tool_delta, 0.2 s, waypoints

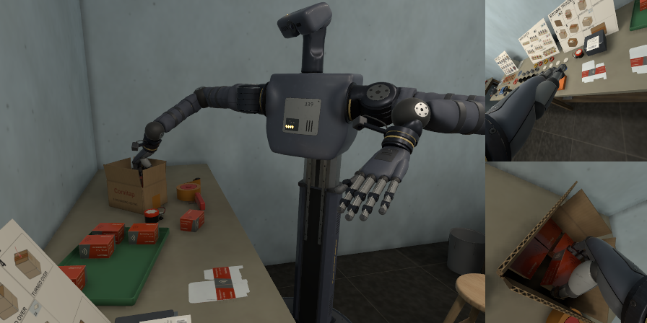R -399 401 1284, 20 98 10, -89 13 44, 80, tips 15 2 125, 21 98 127, 4 96 126, -13 96 122, -28 96 107. L 260 258 611, -4 100 -3, 72 5 69, 29, tips 56 -104 74, 27 -144 97, 5 -153 102, -17 -145 97, -40 -124 84. Base. Camera 1320, 0 25 97, 100 -1 0

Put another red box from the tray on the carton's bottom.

R506502530501500500485t500516500i500493502m500497500r501497501l500501500 L500500500500500500501t500500500m500499499r500500500l500500501 B500500500
